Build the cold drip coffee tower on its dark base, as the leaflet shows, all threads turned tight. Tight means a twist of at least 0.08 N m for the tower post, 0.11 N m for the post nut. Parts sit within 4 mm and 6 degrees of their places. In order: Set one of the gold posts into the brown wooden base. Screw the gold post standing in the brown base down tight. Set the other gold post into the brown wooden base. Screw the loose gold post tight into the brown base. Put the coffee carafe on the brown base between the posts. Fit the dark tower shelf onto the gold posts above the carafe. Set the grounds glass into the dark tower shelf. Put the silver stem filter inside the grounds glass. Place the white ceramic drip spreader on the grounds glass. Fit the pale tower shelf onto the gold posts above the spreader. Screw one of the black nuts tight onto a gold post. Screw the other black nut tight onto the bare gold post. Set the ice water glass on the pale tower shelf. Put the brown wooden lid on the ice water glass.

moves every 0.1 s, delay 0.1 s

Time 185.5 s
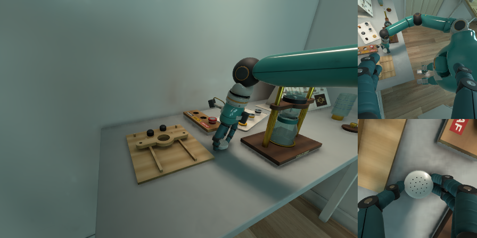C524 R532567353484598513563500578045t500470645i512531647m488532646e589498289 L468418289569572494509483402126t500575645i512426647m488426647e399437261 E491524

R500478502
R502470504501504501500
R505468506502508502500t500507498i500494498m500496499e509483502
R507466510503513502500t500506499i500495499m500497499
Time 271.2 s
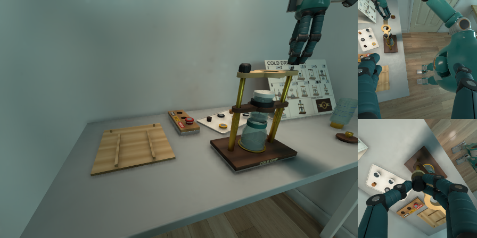C524 R574502354500600501467501405017t500483645i512517646m488517646e604458286 L468418289569572494509483402126t500575645i512426647m488426647e399437261 E491524

R501508500
R500504500500500500500
hold
Rt500513495i500491497m500489496
Rt500515494i500490496m500488495
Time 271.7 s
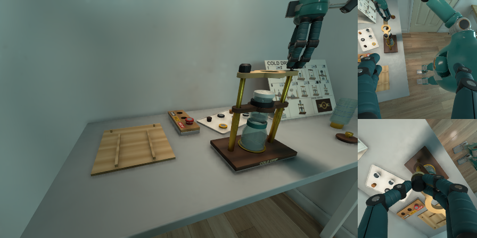C524 R574504354500600502467502406017t500483645i512516646m488517646e605459286 L468418289569572494509483402126t500575645i512426647m488426647e399437261 E491524

R500502499500503500500t500516493i500489496m500487495
R500501499500522500500e501497499
R501501499500542500500t500517493m500487495
R501500499500551500500i500489496m500486495
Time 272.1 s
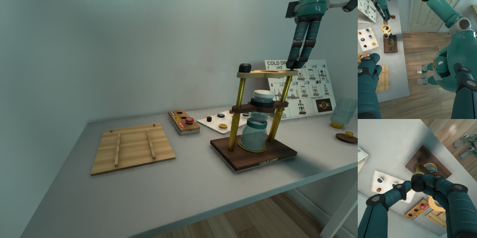C524 R574504354500600502439501421016t500483645i512516646m488516646e605458286 L468418289569572494509483402126t500575645i512426647m488426647e399437261 E491524

R501501499500553500500
R500501499500553501500e501498499
R500500499500553501500
R500500499500553500500
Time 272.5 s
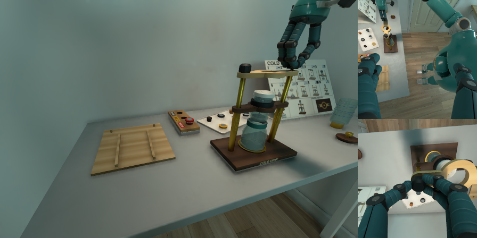C524 R574504354500600501401500488016t500483645i512516646m488517646e605458285 L468418289569572494509483402126t500575645i512426647m488426647e399437260 E491524

R500501499500554500500
R500501499500553500500e501498499
R500500499500553500500
R500500500500553500500
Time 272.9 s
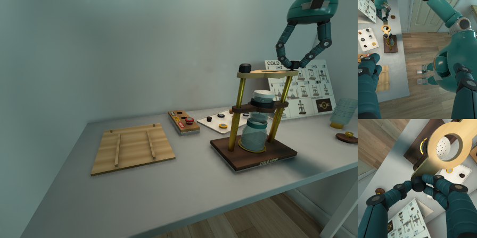C524 R574504353500600501422500563016t500483645i512516646m488517646e605458285 L468418289569572494509483402126t500575645i512426647m488426647e399437261 E491524

R500501500500553500500
R500501500501554500500t500513494i500492497m500488495
R500501500501554500500t500511496i500493498m500490497e501497499
R500501500500553501500t500513495i500491498m500488496
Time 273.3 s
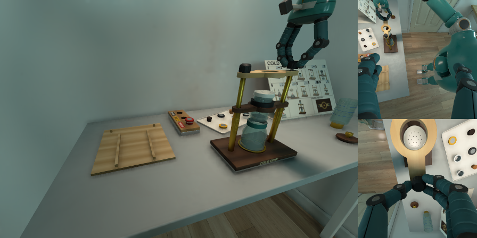C524 R574504353501600501491499600017t500483645i512516646m488517646e605457285 L468418289569572494509483402126t500575645i512426647m488426647e399437261 E491524

R500500500500553501500t500516493i500489496m500486495
R500501500500553500500t500517493i500488496m500485494
R500501500500553500500t500516493i500489496m500486495
R500501500500553500500e499497500
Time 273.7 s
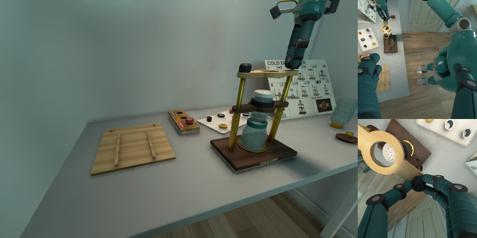C524 R574504353500600501565499576016t500483645i512516646m488516646e605458285 L468418289569572494509483402126t500575645i512426647m488426647e399437261 E491524

R500501501500554500500
R500500501500553500500
R500501500500553500500
R501501500500553500500
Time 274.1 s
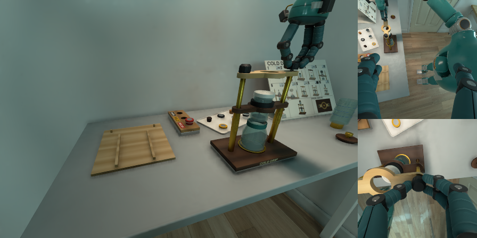C524 R573504354500600501600500506016t500483645i512516646m488516646e605457285 L468418289569572494509483402126t500575645i512426647m488426647e399437260 E491524

R501500500500553500500t500512495i500492497m500490496e500497500
R501500500500553500500t500504499i500497499m500497499
R501501500500546500500t500499500i500501500m500501500
R500501500500509500500t500498500i500502500m500502500
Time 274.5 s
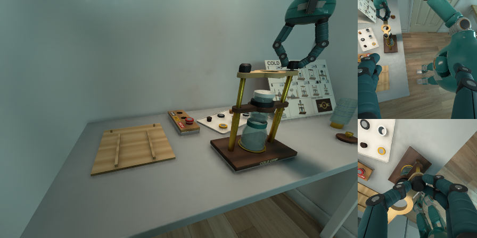C524 R574504354500600501581501442018t500482645i512516646m488517646e604456286 L468418289569572494509483402126t500575645i512426647m488426647e399437261 E491524

R499501499500468500500t500498500i500504500m500503500
R499500499500449500500t500498500m500503500e501498499
R500499499500446500500
R500499499500446500500
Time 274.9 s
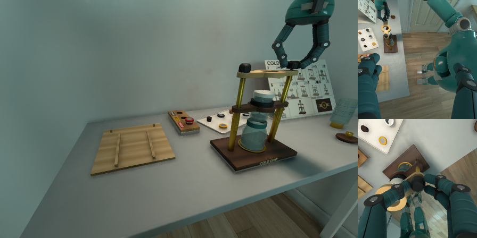C524 R574504354500600501600500492025t500479645i512520646m488520646e605456285 L468418289569572494509483402126t500575645i512426647m488426647e399437261 E491524

R500500499500446500500t500499500i500501500m500501500
R500500500500446500500t500499500i500501500m500501500
R501500500500445500500t500499500e501499499
R501501499500445500500t500499500m500501500
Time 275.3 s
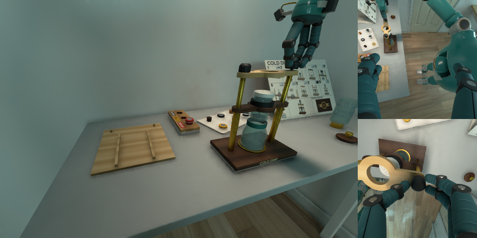C524 R574504353500600501574499568027t500478645i512521646m488521646e605457285 L468418289569572494509483402126t500575645i512426647m488426647e399437261 E491524

R501500499500446500500i500501500
R501500500500446499500
R501500500500446499500
R500500500499446500500e499498500
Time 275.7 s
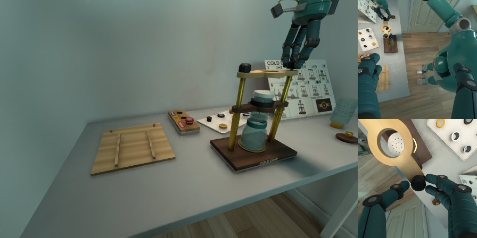C524 R574504353501600502501498600028t500477645i512522646m488522646e606458285 L468418289569572494509483402126t500575645i512426647m488426647e399437261 E491524

R501500500499446500500
R501500501500445500500
R501501501500446500500
R500500501500446500500
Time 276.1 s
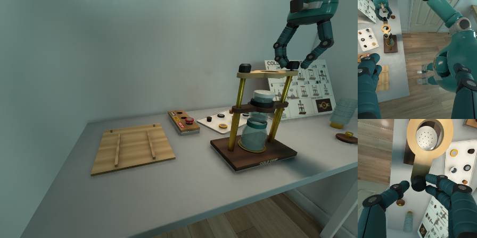C524 R574504353500600501435499576028t500477645i512522646m488522646e605458285 L468418289569572494509483402126t500575645i512426647m488426647e399437261 E491524

R500500501500446500500e499499501
R500500500500445499500
R500499500500445499500
R500500501499446500500
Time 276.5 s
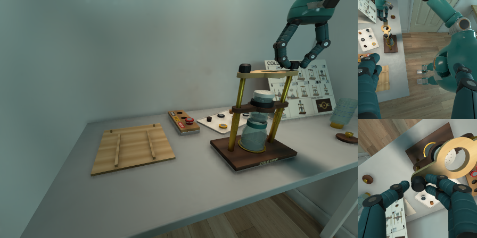C524 R574504353500600502400500494028t500477645i512522646m488522646e605458285 L468418289569572494509483402126t500575645i512426647m488426647e399437261 E491524

R500501502499446500500
R499501501500446500500e500498500
R499500500500446500500
R500499500500446500500
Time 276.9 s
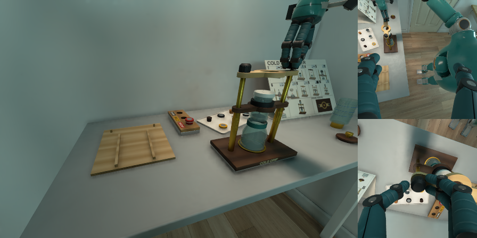C524 R574504354500600501435501424028t500477645i512522646m488522646e605458286 L468418289569572494509483402126t500575645i512426647m488426647e399437261 E491524

R499500500500445500500t500504500i500497500m500496500
R499501501500445500500i500496500
R499500501500449500500t500504500i500496500m500496500e499498500
R500499500500469500500t500504500i500496500m500496500
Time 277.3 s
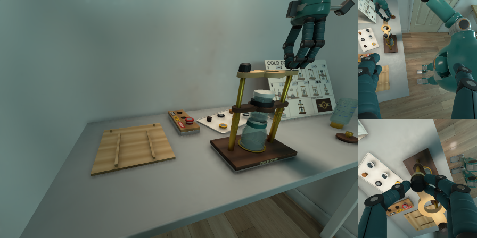C524 R574504354500600501510501400021t500481645i512519646m488518646e604459286 L468418289569572494509483402126t500575645i512426647m488426647e399437261 E491524

R500499499500489500500t500505498i500497499m500496499
Rt500516493i500488496m500488495
Rt500525487i500482492m500481492
R500500500500504500500t500522490i500485494m500484494
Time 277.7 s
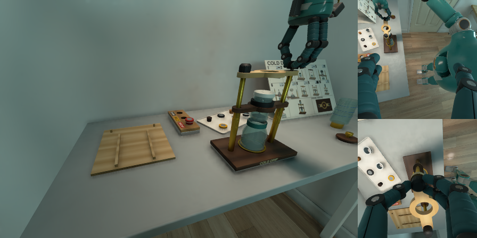C524 R574504354500600501520501402016t500483644i512516646m488516646e604458286 L468418289569572494509483402126t500575645i512426647m488426647e399437260 E491524

R501499500500523500500i500485494
R501499500501543500500
R501499499501552500500
R501499499500554500500t500520491i500486495
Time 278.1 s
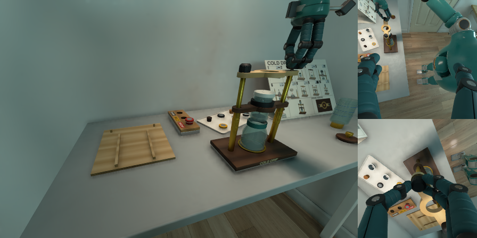C524 R574504354500600502467502406016t500483644i512516645m488516646e605459286 L468418289569572494509483402126t500575645i512426647m488426647e399437260 E491524

R501499499500555500500e500497500
R501499499500555500500
R501499499500554500500t500519492m500486495
R501499498500554500500i500487495
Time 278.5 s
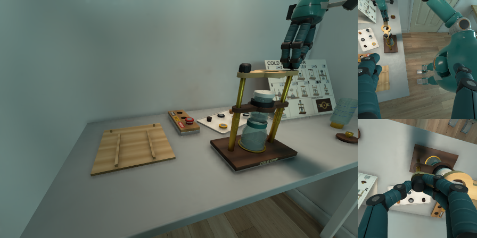C524 R574504354500600501413501451016t500484644i512516646m488516646e605458285 L468418289569572494509483402126t500575645i512426647m488426647e399437260 E491524

R500499498500554500500t500518492e501497499
R500499499500554500500
R500499499500554500500t500517493m500487495
R499499499501555500500t500516493i500488496
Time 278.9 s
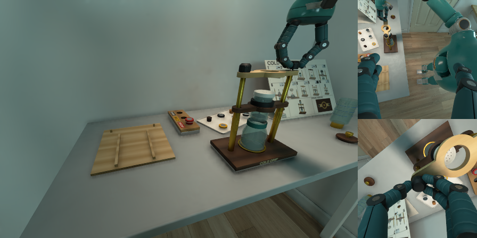C524 R575504353500600501408500539016t500484645i512516646m488516646e605458285 L468418289569572494509483402126t500575645i512426647m488426647e399437261 E491524

R499499499501555500500e501497499
R500499499500554501500
R499499499500554501500
R499499499500555500500
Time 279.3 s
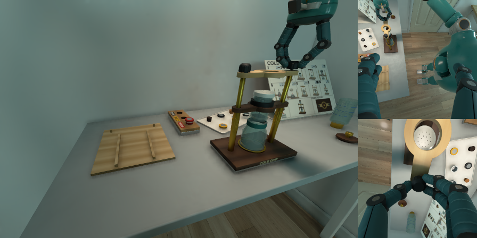C524 R574504353500600501465499594016t500484645i512516646m488516646e606458285 L468418289569572494509483402126t500575645i512426647m488426647e399437261 E491524

R499499500500555500500t500515494i500489496m500488496
R499499500500554500500e499497500
R499499500500554500500
R500499500501554500500
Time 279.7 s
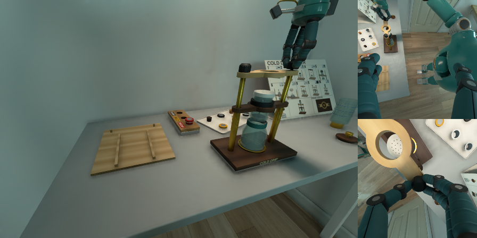C524 R574504353500600501545499589016t500483645i512516646m488516646e605457285 L468418289569572494509483402126t500575645i512426647m488426647e399437261 E491524

R500499501501555500500t500514494
R500499501500555500500m500489496e499497500
R500499501500555500500
R500499501501554500500
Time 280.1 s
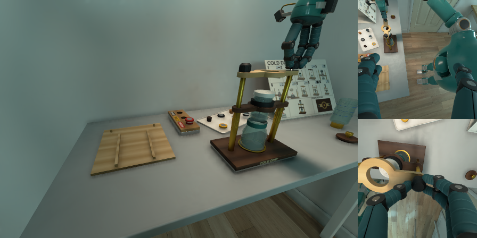C524 R574504353500600501596499528016t500483645i512516646m488516646e605457285 L468418289569572494509483402126t500575645i512426647m488426647e399437261 E491524

R500499501501554500500
R501499500500555500500t500510496i500493497m500492497e499497500
R501499500500554500500t500504499i500497499m500497499
R501499501500547500500t500499500i500501500m500501500
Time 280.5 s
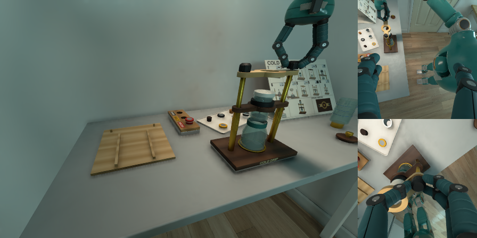C524 R574504354500600501586500449017t500482645i512516646m488516646e605456285 L468417289569572494509483402126t500575645i512426647m488426647e399436261 E491524

R500500500500509500500t500498500i500502500m500502500
R500500499500468500500t500498500i500504500m500503500
R500500499500450500500t500498500m500503500
R500500499500446500500t500499499i500502500e501498499
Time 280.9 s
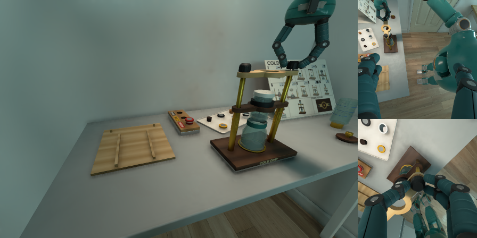C524 R574504354500600501596500472024t500479646i512520646m488519646e605457286 L468418289569572494509483402126t500575645i512426647m488426647e399437261 E491524

R499500499500445500500
R500499499500445500500t500499500m500501500
R500501499499446500500i500501500m500501500
R500500500500446500500m500501500
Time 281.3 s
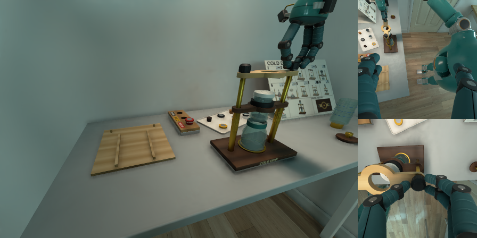C524 R574504353500600501586499551026t500478645i512521646m488521646e605457285 L468418289569572494509483402126t500575645i512426647m488426647e399437261 E491524

R501500500500446500500t500499500m500501500e501499499
R501500499500445499500
R501500499500445500500
R501500500499446500500
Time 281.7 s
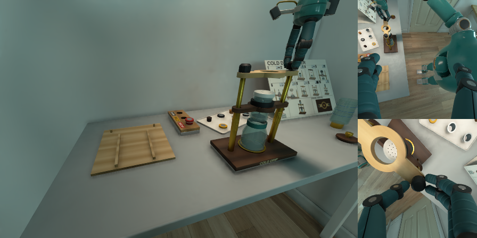C524 R574504353500600501521499598027t500477645i512521646m488522647e605458285 L468418289569572494509483402126t500575645i512426647m488426647e399437261 E491524

R501500500499446500500
R500500500500446500500e501498499
R501500500500446500500
R501499500500446500500
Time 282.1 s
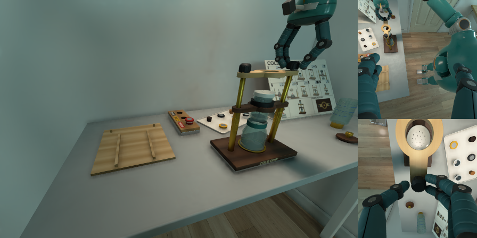C524 R574504353500600501444499583028t500477645i512521646m488522647e605458285 L468418289569572494509483402126t500575645i512426647m488426647e399437261 E491524

R501500501500446500500
R500500501500446500500
R500500501500445499500e499498500
R500500501500445499500
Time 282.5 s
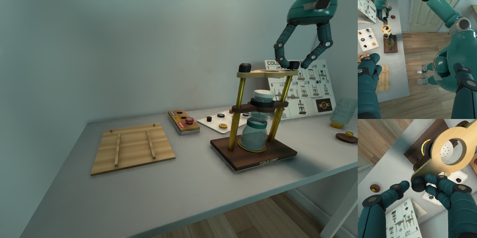C524 R574505353500600501401500515028t500477645i512521646m488522647e605458285 L468418289569572494509483402126t500575645i512426647m488426647e399437260 E491524

R500499501500446500500
R500501501499446500500
R500500501500446500500
R499500501500445500500e500498500
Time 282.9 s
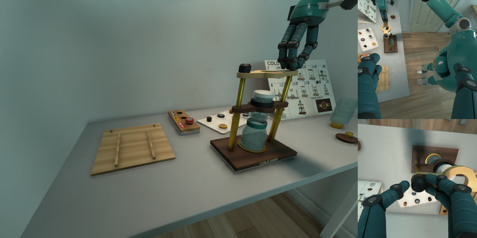C524 R574505354500600501421501439028t500477645i512521646m488522647e605459286 L468418289569572494509483402126t500575645i512426647m488426647e399437260 E491524

R499500500500445500500
R499499500500446500500t500503500i500497500m500496500
R499499500500446500500t500504500i500496500m500495500
R499500500500449499500t500504500i500496500m500495500
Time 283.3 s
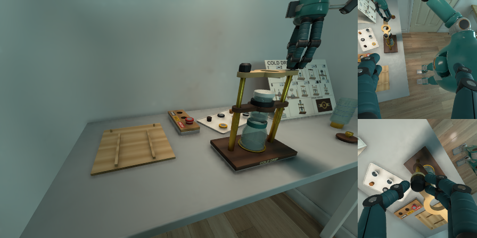C524 R574504354500600501491501400023t500479645i512519646m488519647e605459286 L468417289569572494509483402126t500575645i512426647m488426647e399437261 E491524

R500501500500468499500t500502500i500499500m500499500
R500500500500489500500t500507497i500495498m500495498
Rt500518492i500487495m500486494
Rt500526487i500481492m500479491
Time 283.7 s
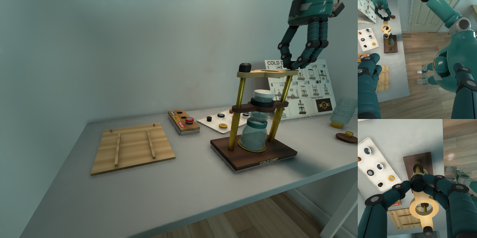C524 R574504354500600501520501402018t500482644i512516645m488517646e605459286 L468418289569572494509483402126t500575645i512426647m488426647e399437261 E491524

R500499500500504500500t500519491i500487495m500485494
R500499500500523500500t500516493i500489496m500487495e500496499
R501499500500543500500i500490496
R501499499500552500500
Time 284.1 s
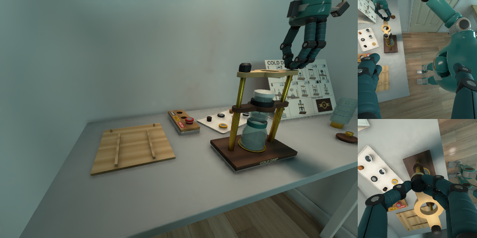C524 R574504354500600501486501401016t500483644i512516645m488516646e604458286 L468417289569572494509483402126t500575645i512426647m488426647e399436261 E491524

R501499499501554500500t500517493i500489496m500486495
R501499499501554500500t500519491i500487495m500484494
R501499499500554500500t500522490i500485494m500482493e500497499
R501499499500555500500t500522489i500484493m500481492
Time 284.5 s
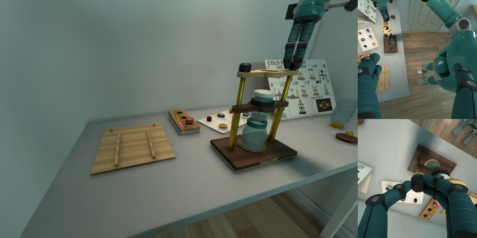C524 R574505354500600501419501442016t500483644i512516645m488516646e605458286 L468418289569572494509483402126t500575645i512426647m488426647e399437261 E491524

R501499499500555500500
R500499499500554500500m500482492
R500499499500554500500t500521490i500485494e501497499
R500499499501554500500
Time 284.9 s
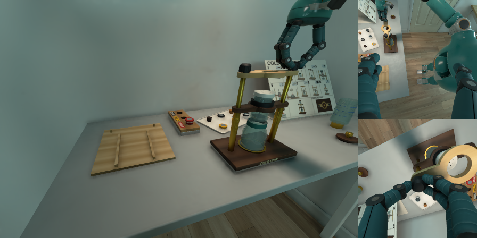C524 R574505354500600501402500519016t500483644i512516645m488516646e605458285 L468418289569572494509483402126t500575645i512426647m488426647e399437261 E491524

R500499499501555500500
R500499499500555500500
R500499499500554500500
R500499499500554500500e499497499
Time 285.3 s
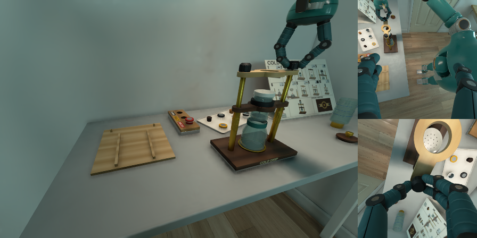C524 R574504353501600501447499585016t500483644i512516645m488516646e606458285 L468417289569572494509483402126t500575645i512426647m488426647e399436261 E491524

R500499499500555500500
R499499500500555500500
R499499500500554500500
R500499500501554500500t500518492i500487495m500484494e501497500
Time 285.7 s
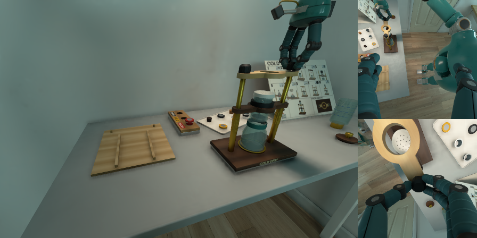C524 R574505353501600501526499597016t500483644i512516645m488516646e605458285 L468418289569572494509483402126t500575645i512426647m488426647e399437260 E491524

R500499500501555500500t500513495i500490497m500488496
R500499500500555501500t500515494i500490496m500487495
R500499500500554501500t500517492i500488495m500485494
R500499500500554500500t500520490i500486494m500484493
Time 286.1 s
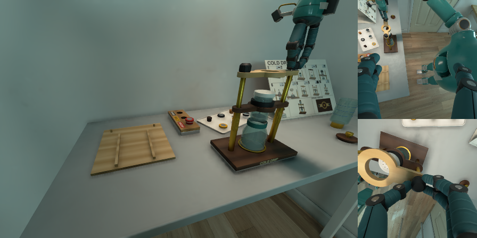C524 R574505353500600501588500547016t500483644i512516645m488516646e605458285 L468418289569572494509483402126t500575645i512426647m488426647e399437260 E491524

R500499500500555500500t500517492i500488495m500486494e499496500
R500499500501555500500t500519491i500487495m500484494
R500499500501554500500t500515493i500489496m500487495
R500499500500554500500t500505498i500496499m500496499
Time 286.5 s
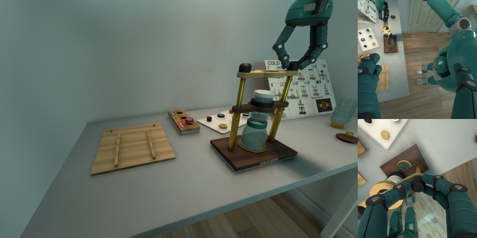C524 R574505354500600501595500468016t500483644i512515645m488516646e605457285 L468418289569572494509483402126t500575645i512426647m488426647e399437260 E491524

R500499500500547500500t500499500i500501500m500501500
R500499500500509500500t500498500i500502500m500502500
R500499499500469500500i500503500m500502500e500497500
R499499499500449500500m500502500
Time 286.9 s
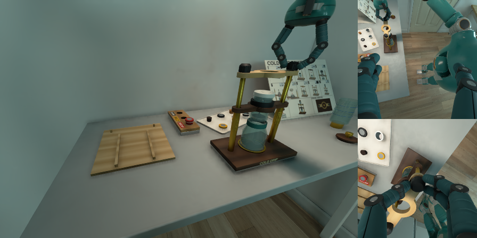C524 R574505354500600501588500453022t500480645i512518646m488518646e605457285 L468418289569572494509483402126t500575645i512426647m488426647e399437260 E491524

R500500499500446500500
R500501499500446500500
R500500499500445500500
R500500499500445500500e500498501
